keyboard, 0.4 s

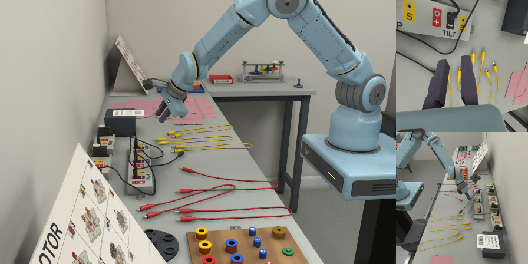R -111 364 1213, -53 82 23, -43 -49 76, 18. Base. Camera 511, 1 33 94, 100 -2 0

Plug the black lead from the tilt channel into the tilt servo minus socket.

> d9 s7 i6 q4 l7
